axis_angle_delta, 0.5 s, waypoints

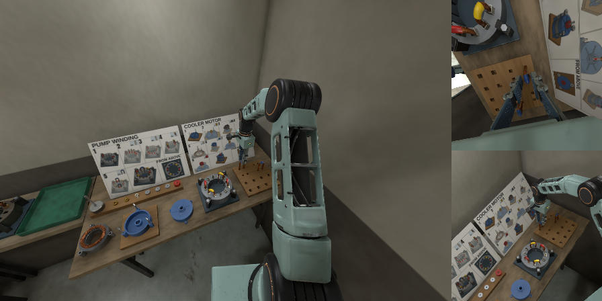R 606 4 81, 0 0 -100, 94 33 0, 24. Base. Camera 4 131 696, 74 -4 -67, -5 -100 0

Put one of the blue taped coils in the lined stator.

position: 0.0 -0.1 -0.8; rotation: -0.34 -0.93 -0.15 0.1; gripper: 0.7
base: 0.0 0.0 0.0
